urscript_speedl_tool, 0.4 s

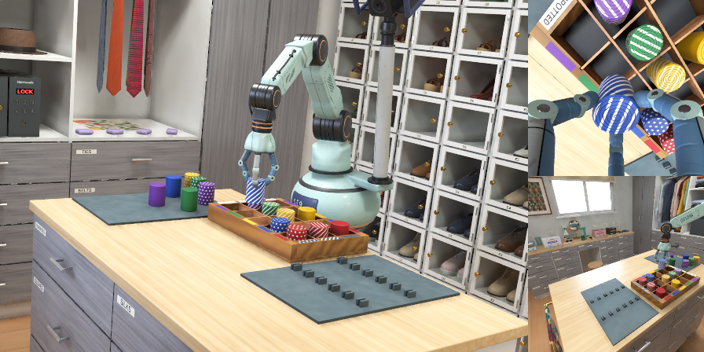R 20 438 2027, -1 100 1, 81 1 -58, 47, tips 0 -31 146, 27 16 146, -28 17 146. Base. Camera 601, 2 20 98, 100 -10 0

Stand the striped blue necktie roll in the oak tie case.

speedl(in_tool([0.049, 0.231, -0.001, 0.00, 0.00, -0.27]), a=5)
rq_move(197)
set_thumb([0.000, 0.000, 0.000])
set_index([0.000, 0.000, 0.000])
set_middle([0.000, 0.000, 0.000])
set_base([0.000, 0.000, 0.000])
